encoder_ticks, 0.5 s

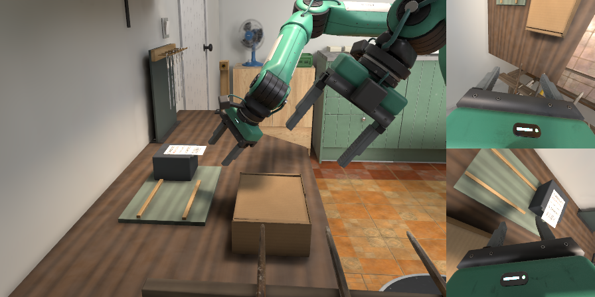R joints 96 11 -120 74 -117 69 44, 774 -99 130, 52 -31 -79, 35 -77 54, 64. L joints 120 55 -124 108 79 -47 -46, 674 295 280, 57 -15 -81, -79 20 -59, 90. Torso joints 642. Base. Camera 899 810 464, -14 -93 -34, -99 15 -2
3136,2175,688,2887,722,2838,2548,64,3410,2676,634,3272,2943,1509,1521,90,642,0,0,2048

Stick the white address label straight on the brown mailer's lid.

3176,2247,599,3009,566,2785,2465,56,3408,2676,633,3272,2938,1510,1524,90,644,0,0,2048
